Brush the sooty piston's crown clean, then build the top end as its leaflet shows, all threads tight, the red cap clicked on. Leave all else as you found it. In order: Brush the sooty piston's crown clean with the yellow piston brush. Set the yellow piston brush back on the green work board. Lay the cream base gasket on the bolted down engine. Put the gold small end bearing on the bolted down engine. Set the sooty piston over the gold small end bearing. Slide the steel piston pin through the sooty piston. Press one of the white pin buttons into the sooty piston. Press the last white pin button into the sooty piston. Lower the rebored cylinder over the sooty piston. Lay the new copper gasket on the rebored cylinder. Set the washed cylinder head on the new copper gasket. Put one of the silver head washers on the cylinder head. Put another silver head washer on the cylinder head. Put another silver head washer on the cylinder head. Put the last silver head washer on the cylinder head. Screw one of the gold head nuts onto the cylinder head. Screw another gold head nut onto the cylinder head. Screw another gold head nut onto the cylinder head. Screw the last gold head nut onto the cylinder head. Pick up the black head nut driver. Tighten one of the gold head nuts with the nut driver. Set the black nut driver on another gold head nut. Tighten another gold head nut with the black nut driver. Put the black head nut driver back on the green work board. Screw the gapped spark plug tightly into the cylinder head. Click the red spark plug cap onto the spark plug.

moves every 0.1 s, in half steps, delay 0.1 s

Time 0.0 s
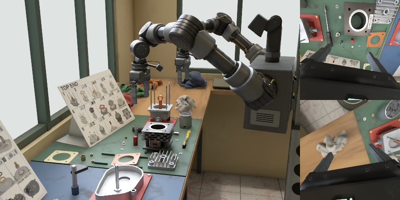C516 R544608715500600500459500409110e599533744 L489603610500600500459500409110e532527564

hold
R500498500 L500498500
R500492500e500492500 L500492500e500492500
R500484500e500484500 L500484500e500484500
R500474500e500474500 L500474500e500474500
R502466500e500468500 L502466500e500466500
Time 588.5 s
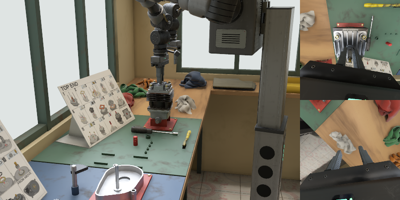C516 R529588746500600500420500560053e575488773 L512597672500600500456500410020e492486631

hold
hold
hold
L500500500500476500500
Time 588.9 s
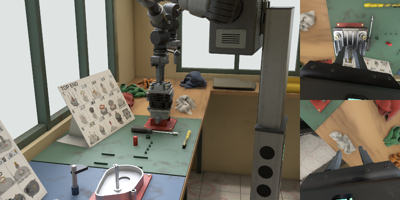C516 R529588746500600500420500560053e575488773 L512597672500600500456500410030e492486631

L500500500500434500500
L500500500500396500500
L500500498500378500500
L500500498500376500500
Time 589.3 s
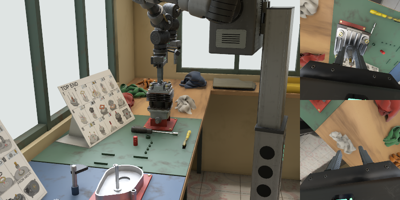C516 R529588746500600500420500560053e575488773 L512597672500600500499500400030e489490629

L500500498500376500500
L500500500500376500500
L502500500500376500500
L502500500500376500500e493522493
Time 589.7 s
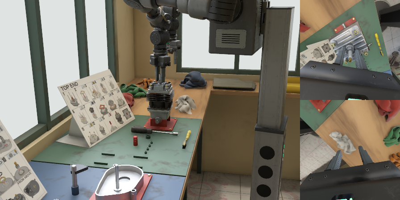C516 R529588746500600500420500560053e575488773 L512597672500600500565500424030e487494627

L500500500500376500500
L500500500500376500500
L500500500500376500500
L500500500500378500500
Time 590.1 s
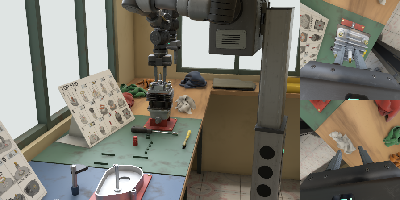C516 R529588746500600500420500560053e575489773 L512597672500600500600500494030e485499626

L500500498500376500500
L500500498500376502500e496510498
L500500500500376502500e500500502
L500498502500376500500
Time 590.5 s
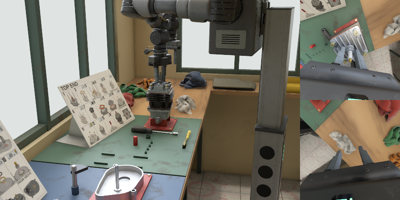C516 R529588746500600500420500560053e575489773 L512597672500600500574500568030e484504624

L502500500500376500500e502496502
Re500500500 L500500498500376500500e502496502
L500500498500378500500
L500500500500376500500e498498500
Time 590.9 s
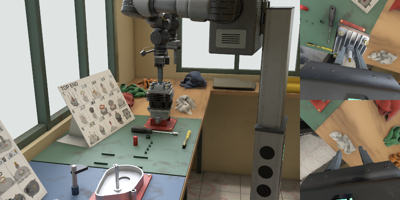C516 R529588746500600500420500560053e575488773 L512597672500600500493500600030e484503624

L500500500500374500500
L500500500500374500500e502494502
L502500500500376500500e498498500
L500498500500378500500
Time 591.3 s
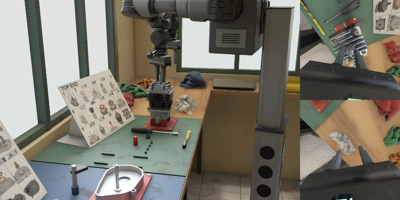C516 R529588746500600500420500560053e575488773 L512597672500600500429500570030e484504624

L500498500500376500500e502494502
L500500498500398498500e500488500
L498500498500444500500
L500500498500480500500
